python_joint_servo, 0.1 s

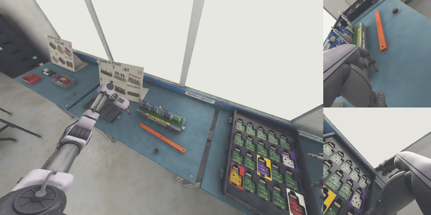R joints 24 34 110 24 -77 0, 593 -449 250, 30 -21 -93, 95 12 28, 96, tips 15 -12 123, 26 105 124, 5 106 125, -16 106 122, -40 102 103. L joints 27 46 66 79 -99 -86, 468 518 55, 0 -2 -100, -25 97 -2, 24, tips 15 -19 109, 23 -73 110, 5 -43 74, -11 -40 66, -27 -37 60. Torso joints 489. Base. Camera 222 39 744, 51 32 -80, 53 -85 0
right.servo_j([0.413, 0.596, 1.914, 0.424, -1.337, -0.001])
right.gripper.move(0.096)
right.move_thumb(0.015, -0.012, 0.123)
right.move_index(0.026, 0.105, 0.124)
right.move_middle(0.005, 0.106, 0.125)
right.move_ring(-0.016, 0.106, 0.122)
right.move_little(-0.040, 0.102, 0.103)
left.servo_j([0.467, 0.798, 1.148, 1.382, -1.723, -1.507])
left.gripper.move(0.024)
left.move_thumb(0.015, -0.019, 0.109)
left.move_index(0.023, -0.073, 0.110)
left.move_middle(0.005, -0.043, 0.074)
left.move_ring(-0.011, -0.040, 0.066)
left.move_little(-0.027, -0.037, 0.060)
torso.move(0.489)
base.move(0.000, 0.000, 0.000)

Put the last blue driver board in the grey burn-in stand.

right.servo_j([0.413, 0.588, 1.915, 0.417, -1.339, -0.002])
left.servo_j([0.476, 0.799, 1.137, 1.377, -1.727, -1.514])
left.move_thumb(0.015, -0.020, 0.109)
left.move_index(0.024, -0.073, 0.110)
left.move_ring(-0.012, -0.040, 0.066)
base.move(-0.001, 0.016, 0.000)
